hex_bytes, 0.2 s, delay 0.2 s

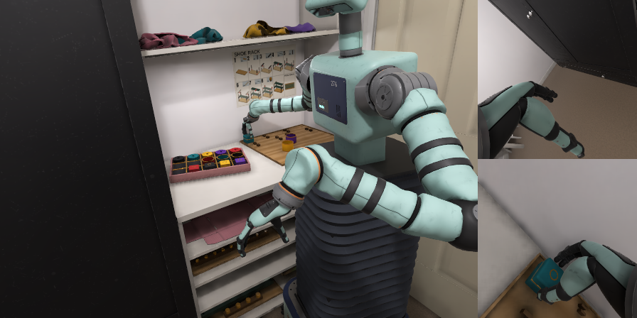R 4 542 1584, 1 100 0, -49 0 87, 54, tips 13 6 105, 18 73 106, 4 73 105. L 17 428 508, 0 100 0, 97 0 24, 81, tips 13 10 103, 18 -89 104, 3 -90 105. Base. Camera 590, -4 40 92, 100 9 0

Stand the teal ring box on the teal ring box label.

8008008008008008004187F376380980386780680082C805800800800800800800000800800800800800800800800800800800800
